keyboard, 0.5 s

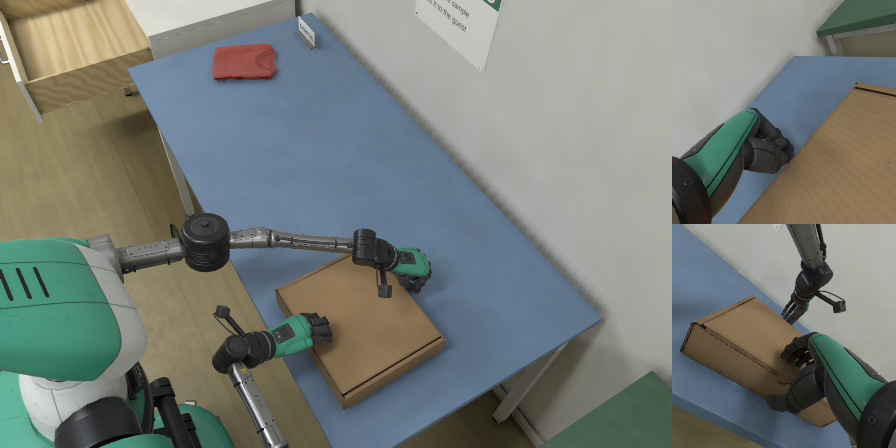R -50 1123 538, 33 92 21, 78 -39 49, 59, tips 15 9 125, 21 84 125, 4 83 125, -13 85 121, -28 87 109. L 203 1138 674, 14 99 1, -97 14 -19, 0, tips 14 -40 124, 21 -49 125, 4 -49 125, -12 -51 121, -28 -53 109. Base. Camera 1194, 1 80 60, 100 -1 0

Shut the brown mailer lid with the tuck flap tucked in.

R> f9 i1 x1 middle 1 2 0 L> thumb 0 1 0 index 1 -1 0
